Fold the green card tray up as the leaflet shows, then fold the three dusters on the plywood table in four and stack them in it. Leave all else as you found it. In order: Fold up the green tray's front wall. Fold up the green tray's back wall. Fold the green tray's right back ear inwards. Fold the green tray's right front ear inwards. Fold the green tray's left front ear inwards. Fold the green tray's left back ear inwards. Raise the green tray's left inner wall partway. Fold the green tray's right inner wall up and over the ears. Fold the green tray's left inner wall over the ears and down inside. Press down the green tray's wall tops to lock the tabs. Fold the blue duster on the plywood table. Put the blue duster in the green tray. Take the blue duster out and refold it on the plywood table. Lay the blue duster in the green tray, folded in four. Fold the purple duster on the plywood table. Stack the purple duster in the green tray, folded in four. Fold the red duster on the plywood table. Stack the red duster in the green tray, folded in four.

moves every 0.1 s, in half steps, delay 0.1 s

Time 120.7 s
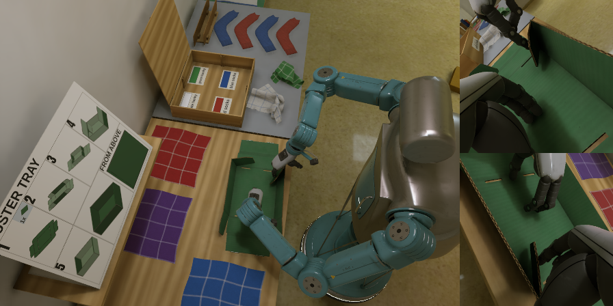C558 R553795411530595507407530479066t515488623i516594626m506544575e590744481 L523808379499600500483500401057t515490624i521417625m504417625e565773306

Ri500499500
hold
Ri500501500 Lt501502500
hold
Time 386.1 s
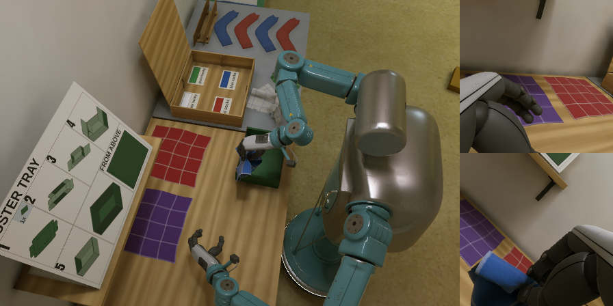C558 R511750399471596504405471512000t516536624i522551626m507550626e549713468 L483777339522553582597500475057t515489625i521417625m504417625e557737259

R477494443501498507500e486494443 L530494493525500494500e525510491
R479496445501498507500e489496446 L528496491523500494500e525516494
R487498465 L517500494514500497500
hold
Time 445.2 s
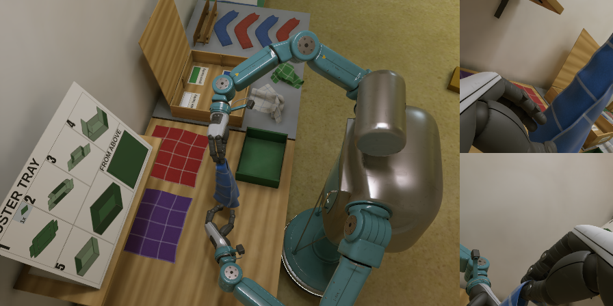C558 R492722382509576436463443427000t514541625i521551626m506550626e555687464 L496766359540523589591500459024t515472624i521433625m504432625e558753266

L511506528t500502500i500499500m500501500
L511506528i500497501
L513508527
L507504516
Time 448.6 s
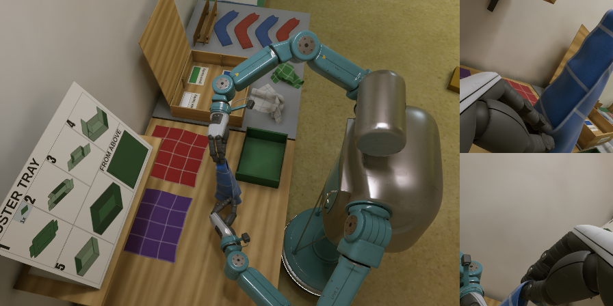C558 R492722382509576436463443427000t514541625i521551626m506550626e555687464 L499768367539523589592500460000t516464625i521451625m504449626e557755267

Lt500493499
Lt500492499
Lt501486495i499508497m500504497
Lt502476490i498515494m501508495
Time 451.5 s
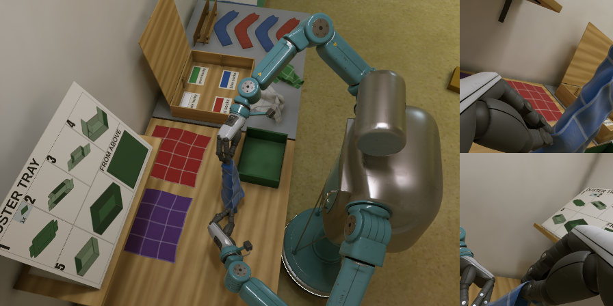C558 R498726384494582443435453440000t514542625i521552626m506550626e565678473 L498764355535535587593500463000t515459625i521451625m506455624e561744260

R513510504504522493500 L499486479492498503500
R513510504504522493500 L499484479492498506500
R513514504504524493500 L499484482490498507500
R511514503504524493500 L499480482489498506500
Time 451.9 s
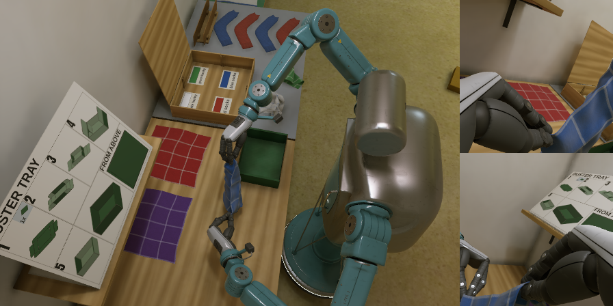C558 R500728385489584447424459450000t514542625i521552626m506550626e568674473 L498762350533541585593500464000t515459625i521451625m506455624e562737257

R511512503503522494500 L497478480489498506500
R511512503503522494500 L499478482490498507500
R513512504504522493500 L500478483492498506500
R511514503504522493500 L500478483490498504500
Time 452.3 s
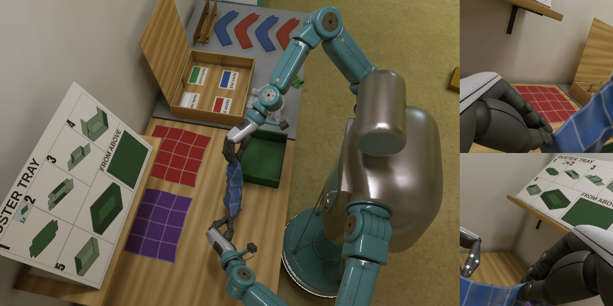C558 R502731385485586451416463462000t514542625i521552626m506550626e570672473 L497758347530548582594502465000t515458625i521451625m506455624e563729255

R511514503504524493500 L500478483489498506500
R511514503504524493500 L501478484490498507500
R513512501504522493500 L501476484490498507500
R513514499501522493500 L500476486490498504500
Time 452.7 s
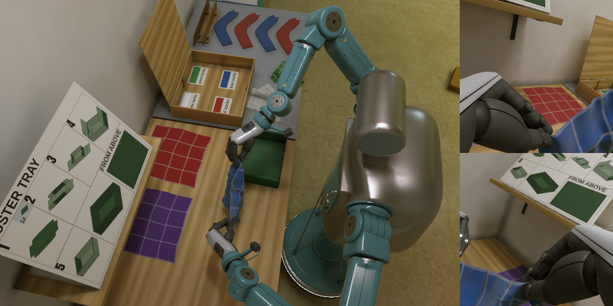C558 R505734387481588457408469478000t515542625i521552626m506550626e571669469 L497753343525556579594504467000t514458625i522451625m506455624e565720254

R513514501500524494500 L500476486489498506500m499509495
R513514501500524494500 L501476487490496507500
R513514501500524494500e490504487 L504476487489496509500
R513514499500524494500e483512492 L504476487487496510500
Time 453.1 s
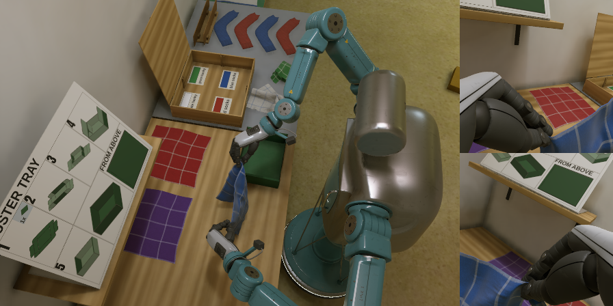C558 R507737387478589461404473494000t515542625i521552626m506549626e570668466 L497748339521563574595506468000t513457624i521453625m506451626e568712254

R513516499501522493500e480516492 L504476487486496509500
R513516499501522493500e484510484 L503476489486494509500
R513514501501522496500e486510483 L504476490489496509500
R508508500500514497500 L504484493492498506500
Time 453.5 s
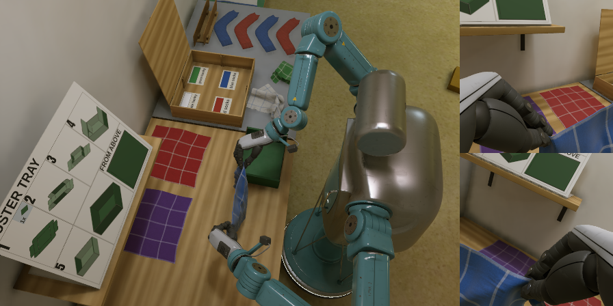C558 R510740387476590465403478510000t515542625i521552626m506549626e567670463 L497744337514572568595509471000t513457624i521453625m506451626e571701254

hold
Lm499512493
hold
hold
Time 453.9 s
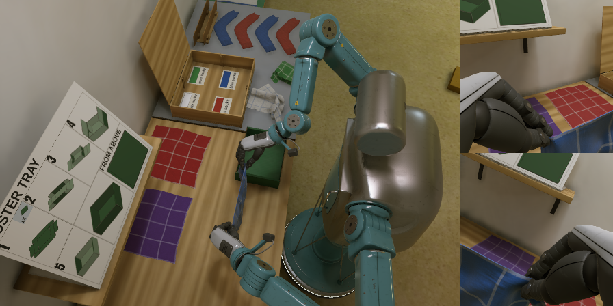C558 R511741387475591466403479516000t515542625i521552626m506549626e566671462 L498742336512575566595510471000t513457624i521453625m506451626e573698255

hold
hold
hold
hold
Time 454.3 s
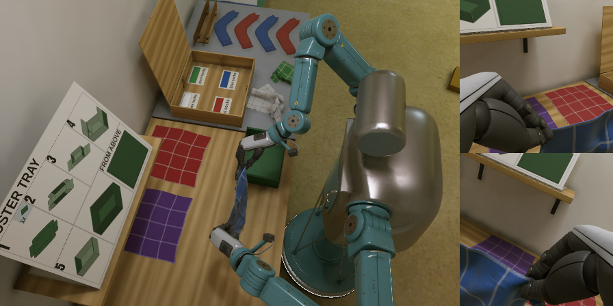C558 R511741387475591466403479516000t515542625i521552626m506549626e566671462 L498742336512574566595510471000t511454623i521456623m503451626e573698255

hold
hold
hold
hold
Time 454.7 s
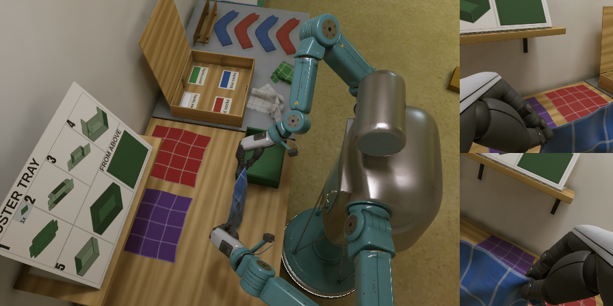C558 R511741387475591466403479516000t515542625i521552626m506549626e566671462 L498742336512574566595510471000t511454623i521456623m503451626e573698255

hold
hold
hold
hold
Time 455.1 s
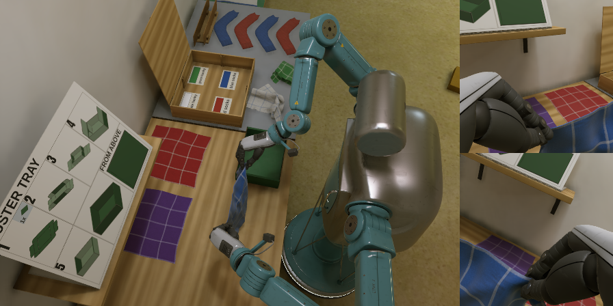C558 R511741387475591466403479516000t515542625i521552626m506549626e566671462 L498742336512574566595510471000t511454623i521456623m503451626e573698255

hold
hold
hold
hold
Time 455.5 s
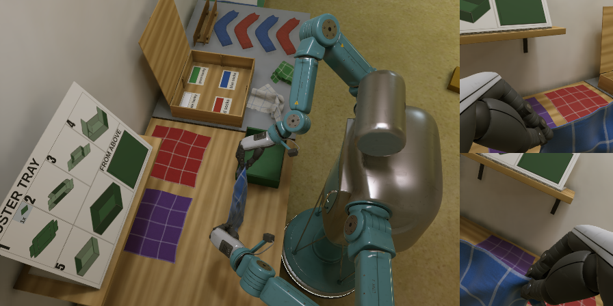C558 R511741387475591466403479516000t515542625i521552626m506549626e566671462 L498742336512574566595510471000t511454623i521456623m503451626e573698255

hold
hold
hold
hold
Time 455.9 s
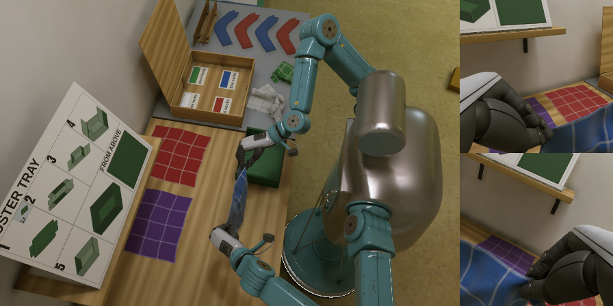C558 R511741387475591466403479516000t515542625i521552626m506549626e566671462 L498742336512574566595510471000t511454623i521456623m503451626e573698255

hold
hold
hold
R486494503500502500500 L486494503500498503500
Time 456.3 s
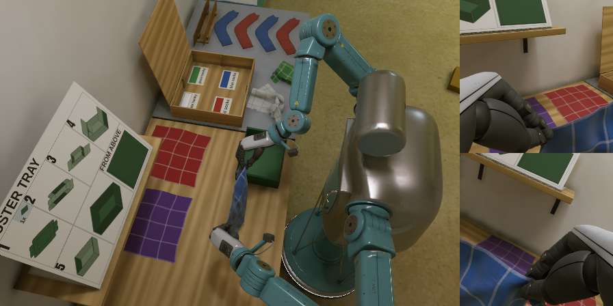C558 R511741387475591466403479516000t515542625i521552626m506549626e566671462 L498742336512574566595510471000t511454623i521456623m503451626e573698255

R470490504499504499500 L472488506499498504500
R463490506497504497500 L465490507497498503500
R465492507496504499500 L465492507497498503500
R466492506497504500500 L466492506499498504500
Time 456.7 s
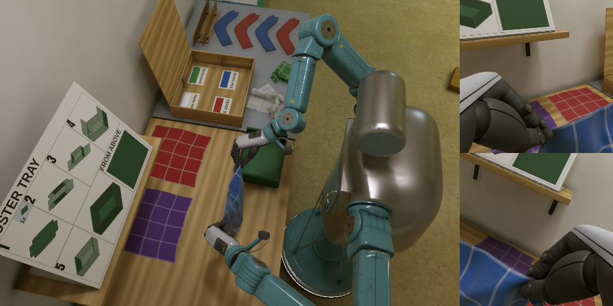C558 R506740388475591466404481518000t515542625i521552626m506549626e565672462 L493740337510575565595512472000t511454623i521456623m503451626e569698256

R466494506497504500500 L466494506497498506500
R465496504499504499500e494502492 L466496506497496506500
R466498506499504499500 L466498506
R467498504497504500500 L467498504499498504500
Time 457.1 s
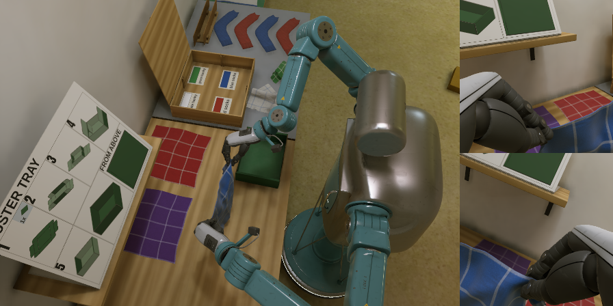C558 R499739389475590465404482521000t515542625i521552626m506549626e564673462 L486739338506577564595514473000t511454623i521456623m503451626e564697258

R467500504497504500500 L467500504497498506500
R465500504497504500500 L466500506497498506500
R465502504 L465502504
R460506503 L460506503499498501500
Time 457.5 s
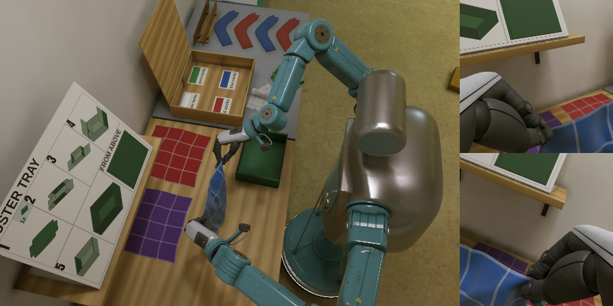C558 R492738390475590464405482524000t515542625i521552626m506549626e561676461 L479739339503578562595517474000t511454623i521456623m503451626e558695261

R459510504497500500500e477536506 L459508504497498503500
R462514504496500501500e479536507 L462512504496498501500
R469516506e484528504 L469516503
R482516501497500503500 L482518499
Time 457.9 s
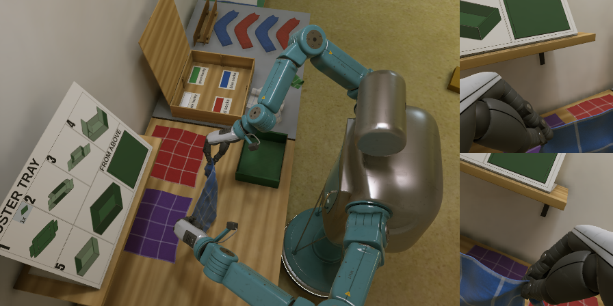C558 R483740391475589463405483525000t515543625i521551626m506549626e558681462 L470741340502579561595517475000t511454623i521456623m503451626e552694265

R494518497496500501500 L494518497499500501500
R508522497496500501500 L508520497
R520526497496500501500 L520526497
R525528494496500501500 L525528494
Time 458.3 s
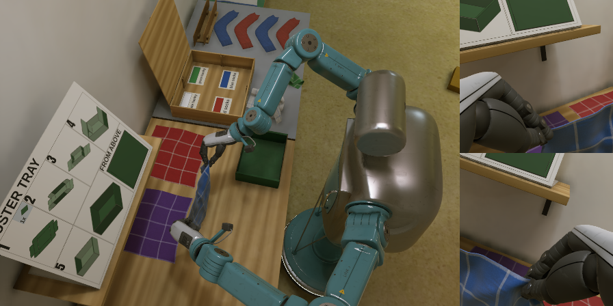C558 R482744391474588461405483525000t515543625i521551625m506549626e556685462 L469745340502580560595517475000t511454623i521456623m503451626e550696266

R527528493 L527528493
R528526494497498500500 L527526493
R527526493e497508503 L527524493
R525524494496500499500 L527524493500500497500
